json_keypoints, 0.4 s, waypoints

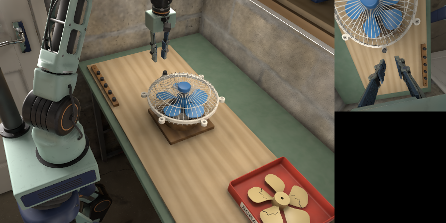R 479 271 228, 0 1 -100, -100 -7 0, 30. Base. Camera 7 -619 913, 36 61 -70, 88 -47 5
{"arm": {"points": [478.2, 269.8, 348.4, 503.8, 272.6, 228.5, 453.6, 269.2, 228.3]}, "base": [0.0, 0.0, 0.000]}

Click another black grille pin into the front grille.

{"arm": {"points": [386.2, 385.6, 341.6, 410.3, 392.5, 221.5, 361.6, 380.1, 221.6]}, "base": [-0.1, -0.2, 0.000]}
